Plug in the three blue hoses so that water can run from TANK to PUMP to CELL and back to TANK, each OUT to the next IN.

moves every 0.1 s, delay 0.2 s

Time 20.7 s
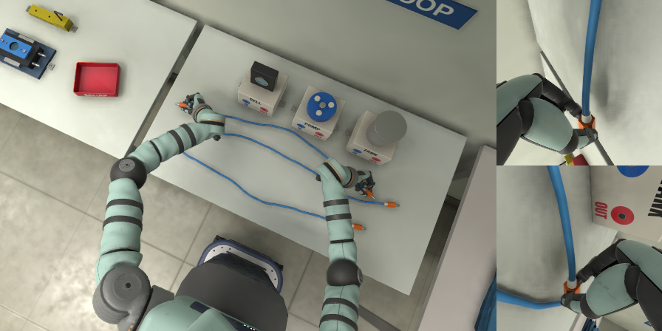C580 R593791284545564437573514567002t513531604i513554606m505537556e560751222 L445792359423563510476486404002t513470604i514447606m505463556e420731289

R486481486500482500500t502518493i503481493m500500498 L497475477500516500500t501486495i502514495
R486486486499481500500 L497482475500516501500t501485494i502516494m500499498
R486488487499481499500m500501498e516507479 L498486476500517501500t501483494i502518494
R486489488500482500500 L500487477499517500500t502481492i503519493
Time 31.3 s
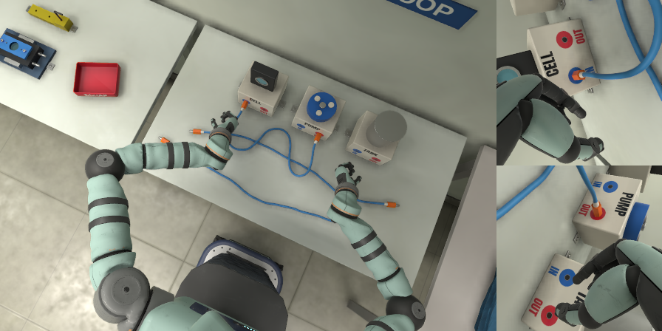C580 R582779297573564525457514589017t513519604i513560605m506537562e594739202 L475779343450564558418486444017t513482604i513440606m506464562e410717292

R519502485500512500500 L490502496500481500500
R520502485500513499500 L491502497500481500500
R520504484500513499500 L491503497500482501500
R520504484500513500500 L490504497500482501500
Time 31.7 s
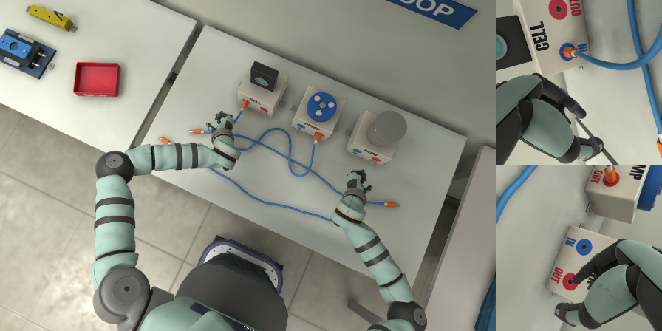C580 R591780290577563511475514596017t513519604i513560605m506537562e595740198 L470780342436564541437487423017t513482604i513440606m506464562e415722292

R520504485500513500500 L489504497500481500500
R520504485500513499500 L489504496500481500500
R520505484500513499500 L490504496500482500500
R520505485500513500500 L490505497500482500500e513506499
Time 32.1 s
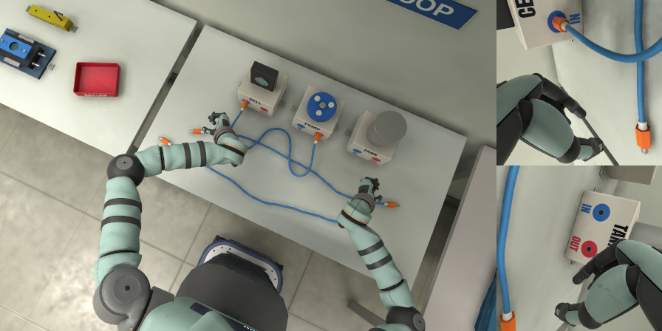C580 R600783283577563495495514599017t513519604i513560605m506537562e595743194 L466782340426564521462486408017t513482604i513440606m506464562e420727291

R519505485500512500500 L490505497500483500500
R515504488500509499500 L492503497500487500500
R510502492500506499500e500499500 L494502498500491500500
R504500496500503500500
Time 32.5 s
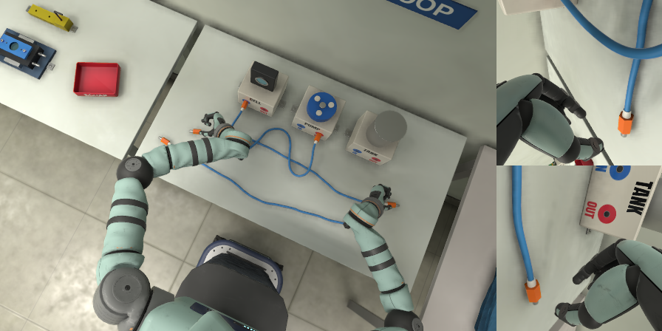C580 R609786276575563481513514598017t513519604i513560605m506537562e594745192 L461785338423564501487486402017t513482604i513440606m506464562e425730290

hold
hold
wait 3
R498498500 L498498499
hold
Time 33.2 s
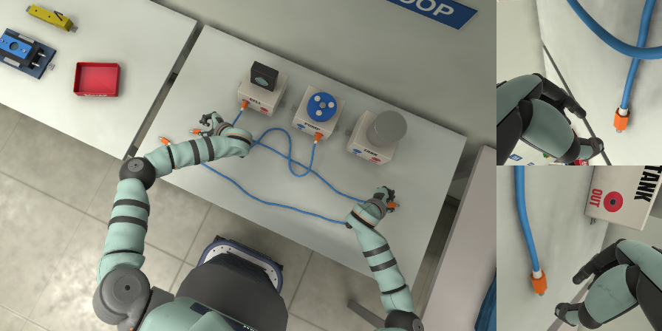C580 R611786275574563478517514598017t513519604i513560605m506537562e594745191 L460786338423564496493486401017t513482604i513440606m506464562e426731290

hold
hold
R502504498500499500500 L497504499
R504511498500498500500 L494511499500501500500
R505515498500498500500 L492516500500502500500
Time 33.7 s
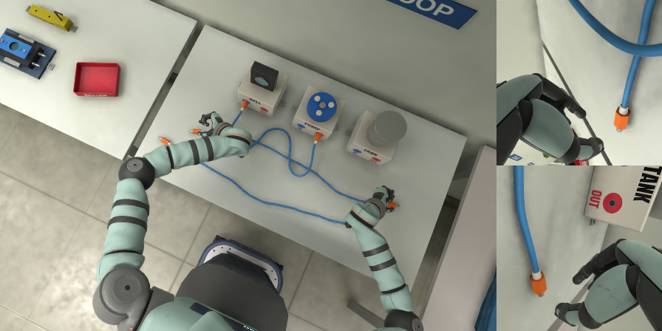C580 R610786275574563478517514598017t513519604i513560605m506537562e594745191 L460786338423564497493486401017t513482604i513440606m506464562e426731290

R505517498500498500500 L492519500
R503516498500498500500 L494518499500501500500
R501513499 L496514499
R500509499 L499509499
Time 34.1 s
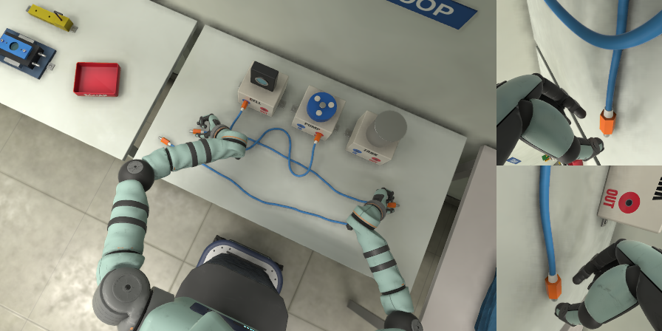C580 R613793274575563480514514598017t513519604i513560605m506537562e594746190 L457793338423564498491486401017t513482604i513440606m506464562e425733289

R500505499 L500505499
L500502499
hold
R500501499i501500500 Li501500500
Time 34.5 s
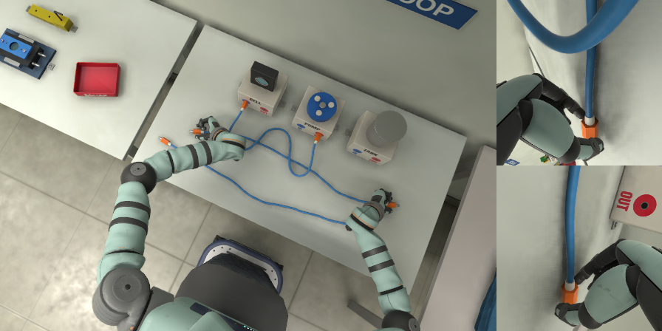C580 R613798274575563481514514598017t513519604i512560605m506537562e593747190 L457798339423564498491486401017t513482604i512440606m506464562e426736288

hold
Rt500502500i501498500 L499501499t500497500i501504500
Rt500504500i501496500 Lt500495500i501506500
hold
Rt500504500i501495500 Lt499496500i501507500
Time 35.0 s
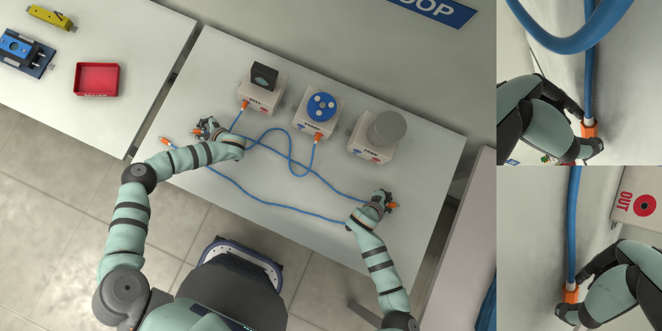C580 R613798274575563481514513598016t513519604i512560605m506537562e593747190 L457798339423564499490486401016t513481604i512440605m506464562e426736288

Rt500503500 Lt499496500i501508499
Rt500503500i501495500 Li501509499
Rt499503500i501494500 Lt500496500i501509499
Rt499503500i501493500 Lt500496500
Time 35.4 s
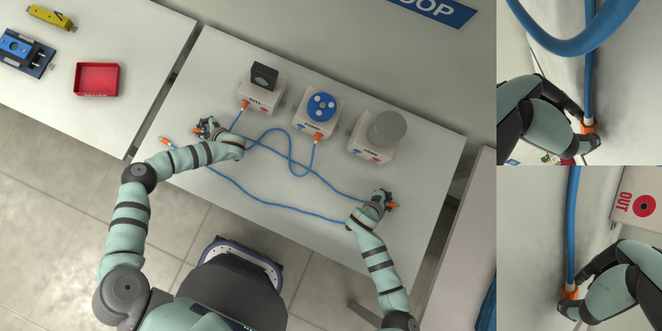C580 R613798275575563481513513598011t513524604i512559606m506537562e593747190 L457798339423564499490487401009t513475604i512444606m506464562e426736288

Rt499503500i501492499 Lt500499500i500504499
Rt500503500i501491499 Lt501494498i502509497
Rt500503500i501492499 Lt502487495i503516494m500500498
Rt500503499i501494498 Lt502482493i504520492m500500497
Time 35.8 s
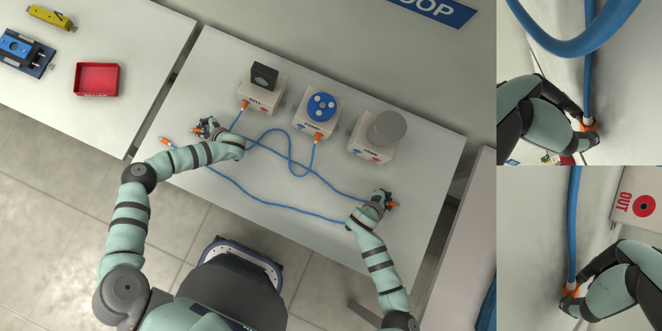C580 R613798275575563481513513598007t512527604i512555606m506537562e593747190 L457798339423564499490486401006t512474605i513447606m506464562e426736288

Rt501510497i502487496m500500498
Rt502517494i503481493m500500497 Lm500500497
Rt502518493i503481493 L501501497499501499500m500500497
R500497499t502518493i503481493m500500497 L501498497
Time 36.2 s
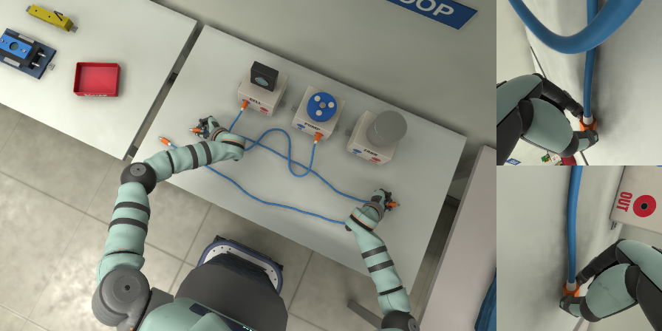C580 R613798274575563481513513598004t513528604i513552605m506537561e593747190 L456797339423564499491487401003t513472604i516449605m506464559e426736288

R499492498500499500500 L500491496499502499500t503484494m500500497
R498485496500497500500t502515495i503484494m500500497 L500479492500505500500
R496479492500496500500t501509497i502489496 L499471488500508500500t503489496i497513495m500500498
R493479486500494500500t500507498i501491498m500500497e512488486 L497477482500512500500t504487495i498515494m500499498e478487502
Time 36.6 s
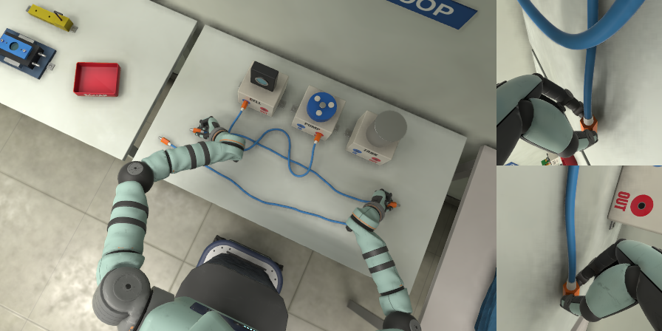C580 R613796274576563482512514598003t513529604i513551606m506537558e594747190 L457795338423564501487486402002t512472604i518449605m506464556e424735288

R489482481500492500500t500509497i501490497 L496486477500516500500t504485495i499516494
R486487476500491500500t500511496i502489496m500500498 L497492476500517500500t503482493i502517493
R485493472500490500500t501513496i503487495m500500498 L498495476499517501500m500499499
R485495472500489500500t501515495i503485495m500501498 L500495478499517501500
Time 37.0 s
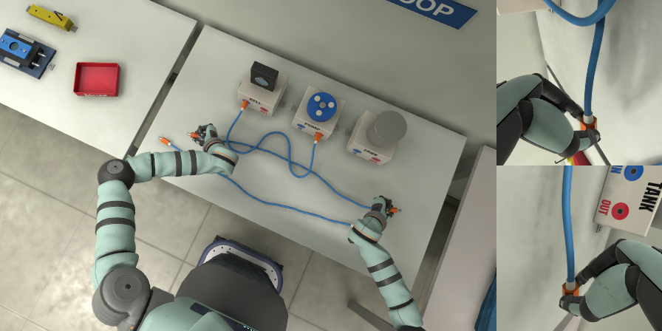C580 R609788268577563490502514599004t513528604i513552606m506537555e599742182 L456787330425564517467487407004t515473604i514450605m506463553e413730289

R485495473500489500500t501517494i502483494 L503495479500517500500t500483494
R485495477500489500500t501519493i502482493 L507495481500517500500t499486496i502514495
R486495483500488500500t501518493 L511495483500517500500t498492497i501509497
R488494490499488500500 L516494485500518500500t498493498i501507498
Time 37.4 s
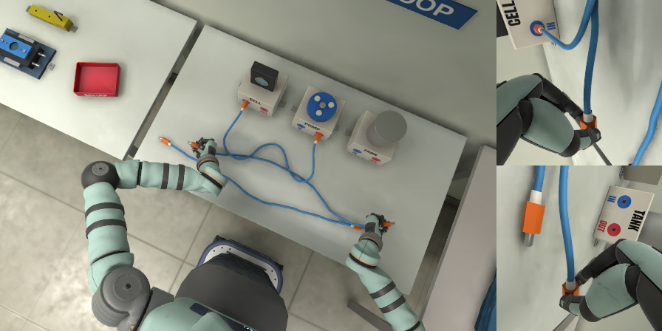C580 R602786257578563504485513598004t513528604i513551606m506538553e603738169 L457785321432564536443486419004t516472604i513450605m506462553e404727287

R490494495499488500500t501515495i503484494 L520494488500518500500e502492504
R491494499500488500500t500509497i501490496 L524494490499517500500e507492506
R492494502500488500500t500508497i501492497 L527494491499517500500e509494505
R493494505500488501500 L528494492500518500500e510495505
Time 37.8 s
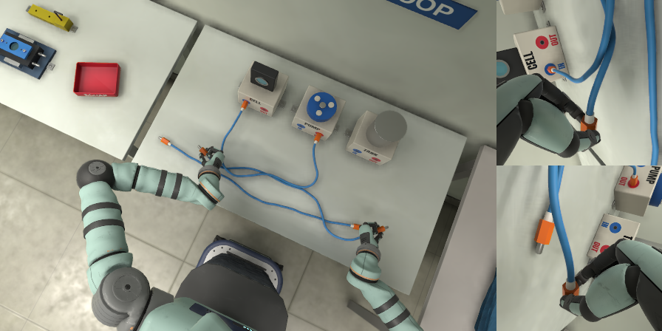C580 R597784253576563518467514593004t513528604i514551606m506538553e605732163 L465783316445564554423486437005t514473604i513449605m506462553e402724288

R493493508500487501500 L529494492500518499500e510494505
R493494510500487500500t501509498i501492498 L529495492500517499500e511495505
R493494511500488500500 L529495493500518500500
R495495513501488500500 L530496495500518500500
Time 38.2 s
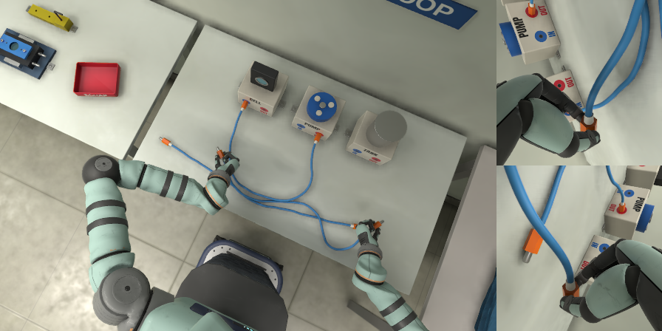C580 R594782257571563532449514585005t513528604i513551605m506538553e607726162 L479781313461564566409486460005t514474604i513449605m506462553e407722290

R496496515500488500500 L532496496499518500500t500490497i501509497
R497498517500488500500 L533498498499518499500t500491497i501508497
R497500519500488501500 L533499501500517499500t501489497i502510497
R498501522500488501500 L534501503500518500500t501487496i502512496e520491506
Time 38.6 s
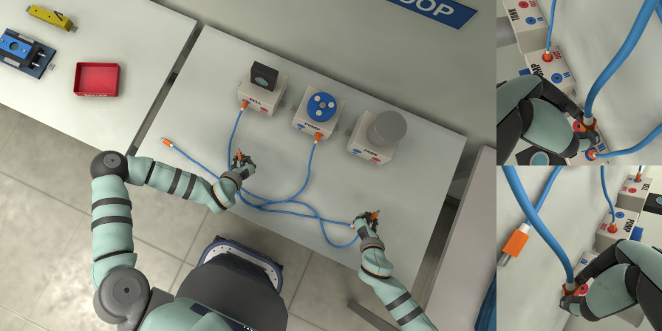C580 R592780264564563544434514574005t513528604i513552606m506538553e609723165 L494780311481564574402485487005t513473604i513449605m506462553e412719292

R499502524500487500500t501509497i501490497 L536502505500518500500t501485495i502513495e523491505
R500504527500487500500 L537504508500518499500t501484494i502515494e524494504
R501505529500488500500t502511496i502488496 L539505510499518499500t501482493i503517493
R503507530500489500500t502513495i502487495 L540507513499518500500
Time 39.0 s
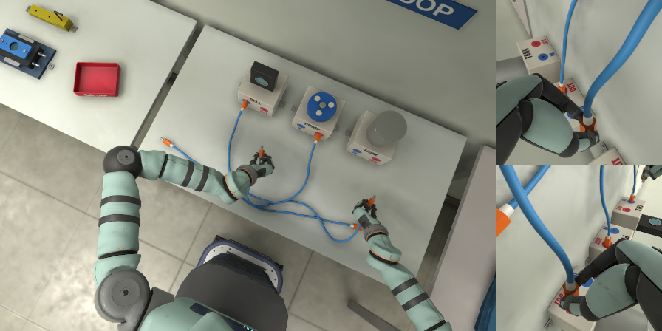C580 R591782275554563556421514560004t513528604i513552606m506538553e609720173 L511781313501564577402485514004t513473604i513450605m506462553e421716294

R503506530500490500500t502515495i503485495 L538507514500517500500
R502505523500492500500t502517494i503484494 L530506511500513499500
R501502514500495500500t501519493i503482493 L520504508500508499500
R500500506t501516494i502485494 L508501503
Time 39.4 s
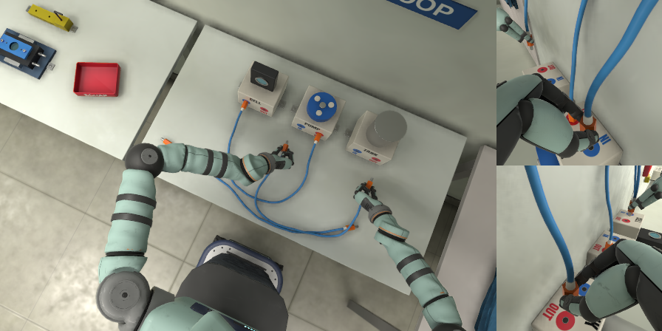C580 R593786289544563564412514546004t513528604i514551605m506538553e608715189 L529785318521564574409485539004t513472604i513450605m506462553e435714295

Rt500510497i501490497 L501498500t501485495i502514495
Rt500508498i501492498 Lt501491497i502509497
Lt500493498i501507498
hold
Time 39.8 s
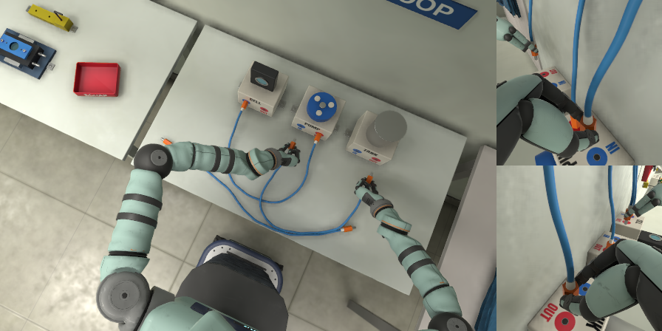C580 R593787291542563565411514544004t513528604i513552605m506538553e606712195 L533786320525564573411486543004t513473604i513450605m506462553e440714294

hold
R498498499 L499499499
L498500499
hold
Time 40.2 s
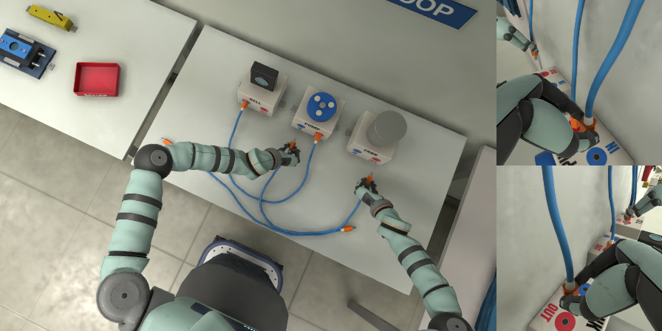C580 R593787291542563565411514544004t513528604i513552606m506538553e606712195 L533786320525564573411486543005t513473604i513449605m506462553e440714294

hold
hold
R501500506499500501500 L502500506
R504502512497500502500 L506503512
R506503516496500502500 L508505516
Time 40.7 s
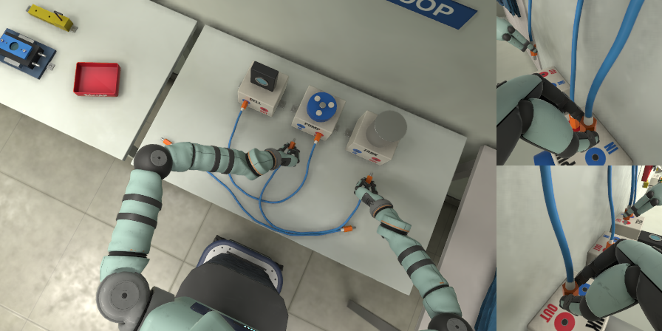C580 R593787291542563565411514544004t513528604i513552606m506538553e606712195 L533786320525564573411486543005t513473604i513449605m506462553e440715294

R507501518496500501500t501510497i502490497 L508505518
R507499516497500500500 L507503515
R505498512 L505500512
R503498508t500508497i501491497 L503497510500500500500
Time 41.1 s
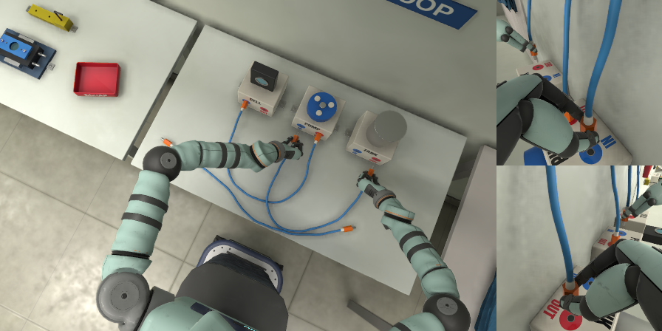C580 R596789298540568562411513543004t513528604i513552606m506538553e601705208 L537789327525564573411486543005t513473604i513449605m506462553e446715293

R503498507 L503497508
R503497506 L502498506
R502497504 L501497505
R501498502t500511497i501490497 Lt500490497i501509497
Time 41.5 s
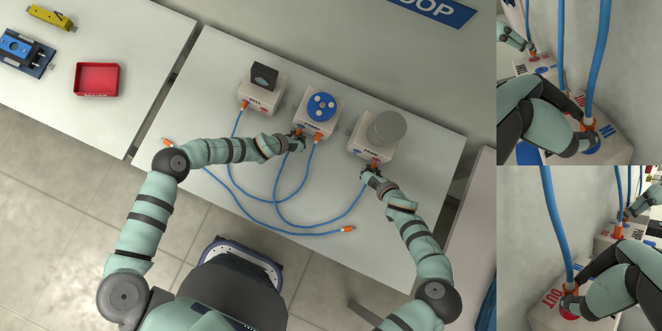C580 R599789303540569561411514543004t513528604i513552606m506538553e597704214 L539789332525564572411486543005t513473604i513449605m506462553e451714292

Rt501513496i502488496 Lt500488496i502511496
Rt500514495i502486495 Lt500486496i502513496
Rt501516494i503484494 Lt501484495i503514495
Rt500517493i503483493 Lt501483494i503516494
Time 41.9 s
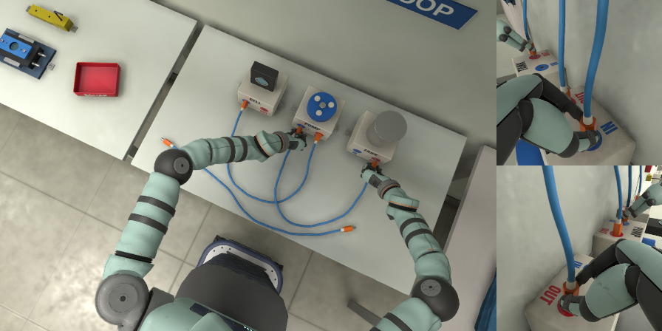C580 R599788304540569561411514543004t514528604i513552605m506538553e596704216 L539789333525564572411486543005t514473604i513450605m506462553e452714291

Rt501518493i503482493 Lt501483494i503518493
Rt501520492i503480492 Lt500481493i502519492
R500499500t503528486i506472486 L499499501t502473487i504528486
R501499500t503529485i506471485 Lt503471486i505528485
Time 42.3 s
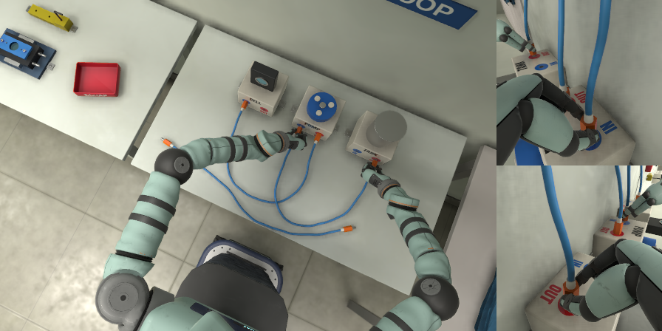C580 R599788304540569561411514543003t514529604i513551605m506538553e596704216 L540789334525564572411486543004t514472604i514449605m506462553e452714291

R502499502 L499499503t503471485i506529484
R503499503 L499499506
R505500505 L500499508
R507500507 L500500510
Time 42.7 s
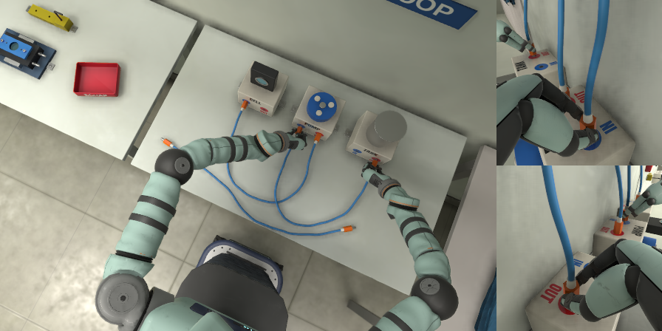C580 R599788305539569561410514542002t514530603i513551605m506538553e595704216 L540789334525564572411486543003t514471604i513450605m506462553e453714291

R507500508 L501500512
R508501509 L501500513
R508501508t502526487i506469484 L500500511
R507500507 L500501511t502473486i506531483
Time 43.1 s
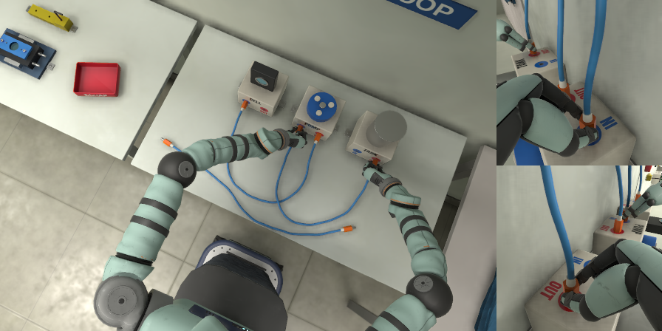C580 R600788306539569561410513542002t514531603i513552606m506538553e593705219 L540789336526565572411487544002t514470603i514449605m506462553e456714290

hold
hold
R503500503 L500501505
R499499499 L499500500
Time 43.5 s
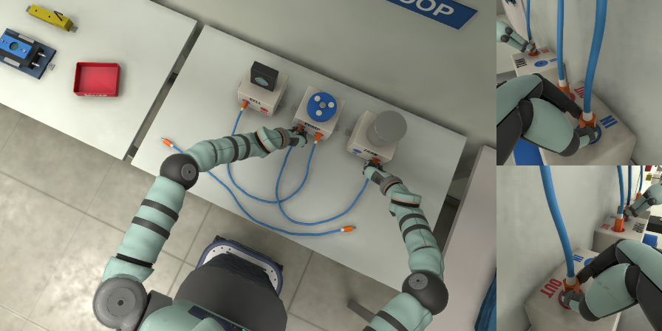C580 R601788306539569561410514542001t515531603i513553606m506538553e592706220 L540789336526565572411486544002t515470603i514449605m506462553e457714290

R498499498 L499500498
R498498498 L499499497
R498498498 L499498498
Rt503528486
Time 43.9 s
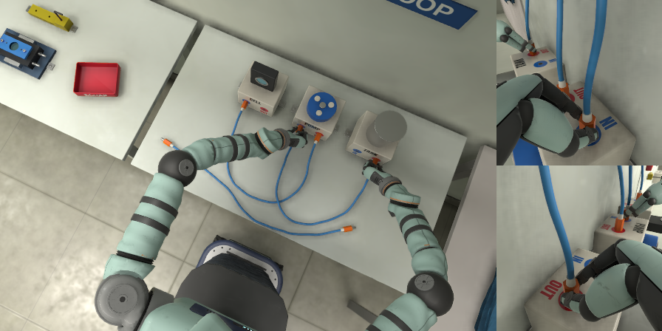C580 R600788306540569561411514542002t514531603i513552605m506538553e594705218 L540789335525565572411486543003t514471603i513449605m506462553e455714291

hold
hold
hold
hold
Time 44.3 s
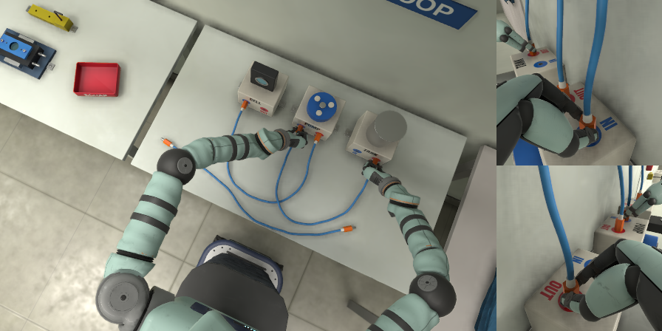C580 R600788306540568561411514543002t514530603i513552605m506538552e595704217 L540789335525564572411486543003t514471603i513449605m506462553e454714291

R499498497t502522490i504476489 Lt503478491i505524489
Rt501515495i503483494m500500499 Lt502485495i503517494m500500499
Rt501514495 Lt501487496i502514495
R498498497t502517493i502480492
Rt503520491i504477490m500500501
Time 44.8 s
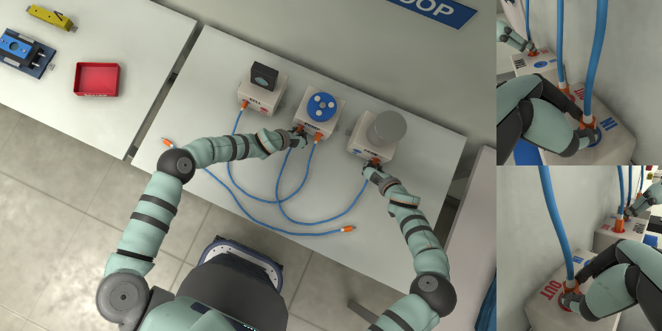C580 R600788306540568561411514543003t514530604i514552606m506538552e595704217 L540789335525564572411486543004t514472604i513449605m506462552e454714291

Rt502517493i503481493m500500501 Lt501489497i502511497
Rt501506498i501493498m500500501 Lt500496499i500504499
Rt500499500i500501500m500500499 Lt500501500i500499500
Rt500498500i500501500 Lt500501500i500499500
Rt500498500i500502500 Lt500502500i500498500
Rt500498500i500502500 Lt500502500i500498500
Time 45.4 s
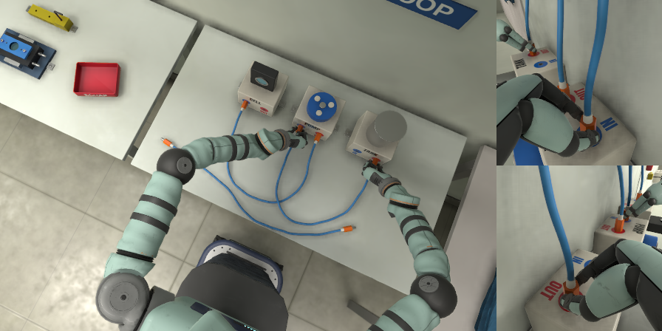C580 R600788306540568561411514543005t514529604i512554606m506538552e595704217 L540789335525564572411486543006t514474604i513448606m506462552e454714291

Rt500494500i500505499m500500502 Lt500506500i500494500m500500502
Rt500492500i500505499m500499505 Lt500507500i500493500m500500503
Rm500499507 Lt499505500m500502506
R499498499m499499507 Lm500502506
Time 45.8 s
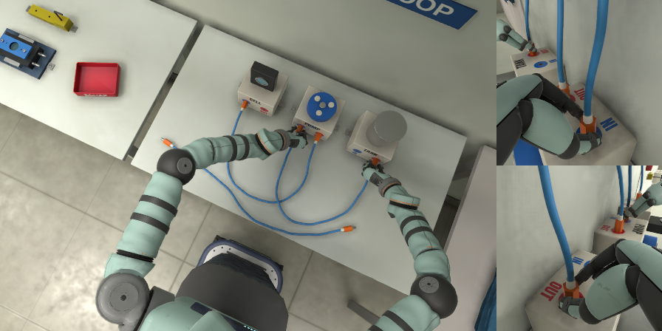C580 R600788305540568561411514543011t513525604i512558605m506538552e595704217 L540789335525564572411486543012t514477604i513444606m506462553e454714291

Rm499500505 Lm500501506
Rt499499501m500500504 Lm500500505
Rm500500502 L498498498
R498496496i500499500m500500502 L497495496
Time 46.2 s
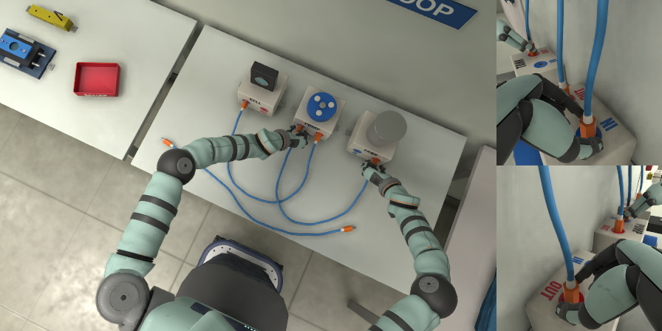C580 R600788305540569561411514543017t513520604i513561605m505537560e595704217 L540789335525564572411486543017t513481604i513440606m506464560e454714291

R496492494 L495490492
R494487490 L489483485500499500500
R493484486 L482478482500497500500
R490483482500502500500 L472481485500491499500
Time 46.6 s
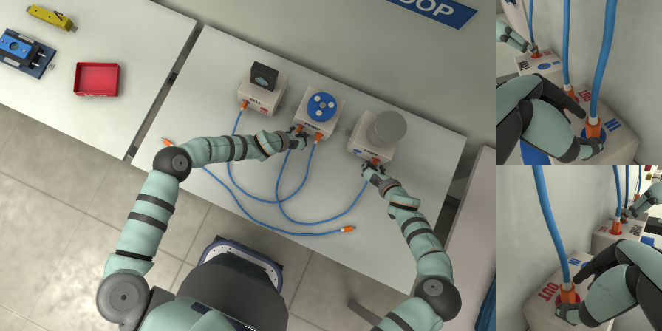C580 R599786304540569561411514543017t513519605i513560605m505536562e596703215 L539786333525564573411486543017t513481604i513439606m506464562e451712292

R488485479500505500500 L462488491500485499500
R487490479500508500500 L458493496500483500500e468501503
R487494479500511500500 L458496498500482500500
R488495479500512500500 L458497499499482500500
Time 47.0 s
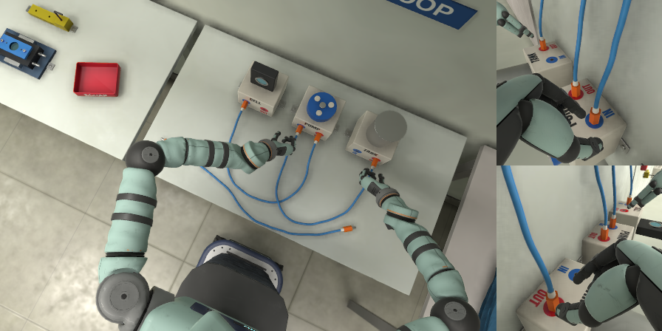C580 R595780296543568559413514548017t513519605i513560605m505536562e603699205 L525780328513564576405486528017t513481604i513439606m506464562e436710295

R490496480500512500500 L458496499499481500500
R489496481501512500500 L457497499500481501500
R488497481501512499500 L457497500500482501500
R489498481500512499500 L458498500500482500500
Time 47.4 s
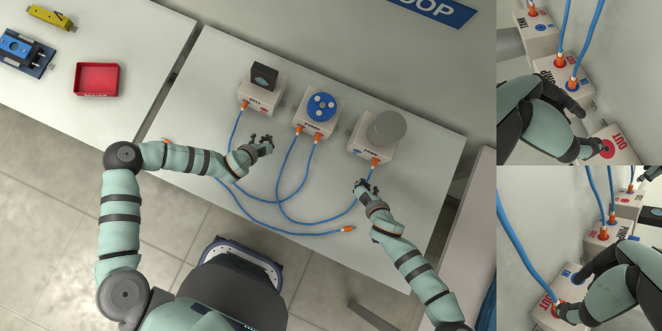C580 R590779287553569549424514563017t513519605i513560605m505536562e608710191 L506778328491565576401487500017t513481604i513439606m506464562e423711295

R489498481500512500500 L458500500500481500500e481501496
R489499480501512499500 L457501500500481500500e482500495
R489501480501512499500 L457501500500481500500e481501494
R488502480500512500500 L456502499500482501500e482502494
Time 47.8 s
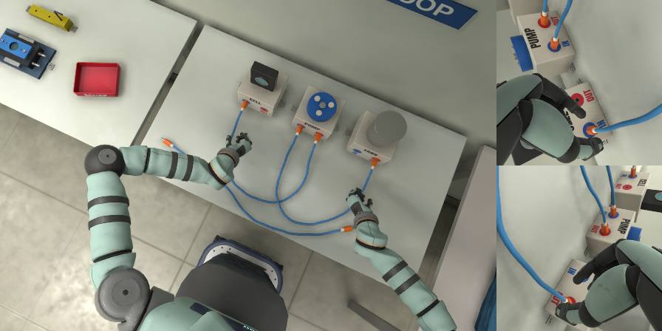C580 R586778278562568539437514576017t513519605i513560605m505536562e608717185 L486778328471565570405487473017t513481604i513439606m506464562e412712294

R488504480500512500500 L456503500500482501500e482502494
R489505480500512499500 L456504500500481500500e483502493
R489505480500512499500 L456505500500481500500e484501493
R489506480500513499500 L456505500500482501500
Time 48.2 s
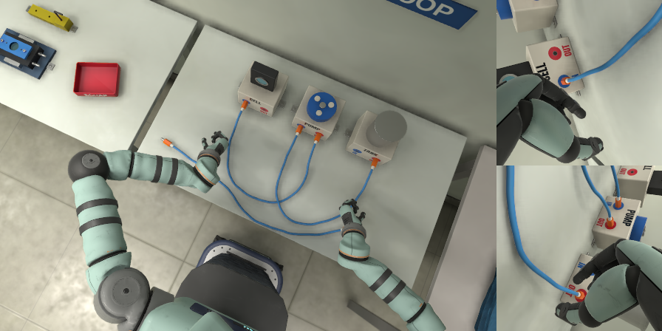C580 R581780269568568527452514587017t513519605i513560605m505536562e607723183 L466780328452565559416486447017t513481604i513439606m506464562e403712291

R489507480500513499500 L455506500500482501500
R489507479500512499500 L455507500500482500500
R489507480500511499500 L457507500500482500500
R491505485500509499500 L467505500500486500500
